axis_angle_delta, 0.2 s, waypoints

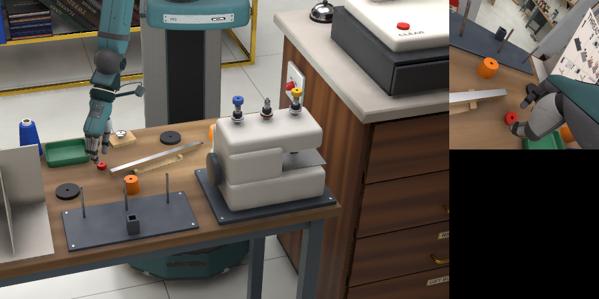R 595 -224 45, 0 0 -100, 91 -41 0, 17, tips 15 24 124, 15 70 125, 7 43 71. Camera 2134 -46 1090, -83 7 -56, 8 100 2

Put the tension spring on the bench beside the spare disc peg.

position: 0.0 0.0 0.2; rotation: 0.64 0.77 -0.02 0.1; gripper: 5.5; thumb: 0.0 -2.9 0.1; index: -0.1 2.9 0.0; middle: 0.0 0.0 0.3
